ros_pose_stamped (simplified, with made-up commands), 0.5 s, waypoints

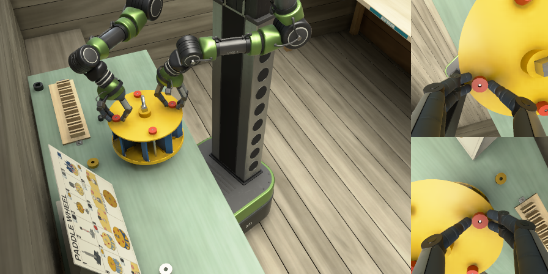R 492 23 190, 1 0 -100, 61 -79 0, 27, tips 0 -23 145, 12 21 147, -12 22 146. L 304 90 188, -2 0 -100, 69 -73 -1, 27, tips 0 23 146, 12 -22 147, -12 -21 147. Base. Camera 978 1082 1230, -45 -54 -71, -77 64 -1
right_pose: {position: {x: 0.4915, y: 0.0231, z: 0.1899}, orientation: {x: 0.946, y: 0.324, z: 0.004, w: 0.001}}
right_gripper: {position: 0.0272}
right_thumb: {thumb_x: 0.0000, thumb_y: -0.0226, thumb_z: 0.1454}
right_index: {index_x: 0.0115, index_y: 0.0214, index_z: 0.1467}
right_middle: {middle_x: -0.0115, middle_y: 0.0218, middle_z: 0.1463}
left_pose: {position: {x: 0.3038, y: 0.0902, z: 0.1885}, orientation: {x: -0.929, y: -0.369, z: 0.009, w: 0.004}}
left_gripper: {position: 0.0269}
left_thumb: {thumb_x: 0.0000, thumb_y: 0.0225, thumb_z: 0.1461}
left_index: {index_x: 0.0115, index_y: -0.0216, index_z: 0.1468}
left_middle: {middle_x: -0.0115, middle_y: -0.0214, middle_z: 0.1468}
base: {forward: 0.0000, left: 0.0000, turn_left: 0.000}

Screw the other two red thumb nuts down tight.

right_pose: {position: {x: 0.4915, y: 0.0230, z: 0.1890}, orientation: {x: 0.997, y: 0.081, z: 0.000, w: 0.001}}
right_gripper: {position: 0.0057}
right_thumb: {thumb_x: 0.0000, thumb_y: -0.0112, thumb_z: 0.1428}
right_index: {index_x: 0.0115, index_y: 0.0126, index_z: 0.1449}
right_middle: {middle_x: -0.0115, middle_y: 0.0135, middle_z: 0.1446}
left_pose: {position: {x: 0.3043, y: 0.0896, z: 0.1884}, orientation: {x: -0.990, y: -0.142, z: 0.001, w: -0.002}}
left_gripper: {position: 0.0046}
left_thumb: {thumb_x: 0.0000, thumb_y: 0.0047, thumb_z: 0.1396}
left_index: {index_x: 0.0115, index_y: -0.0078, index_z: 0.1428}
left_middle: {middle_x: -0.0115, middle_y: -0.0080, middle_z: 0.1426}
base: {forward: 0.0000, left: 0.0001, turn_left: 0.000}
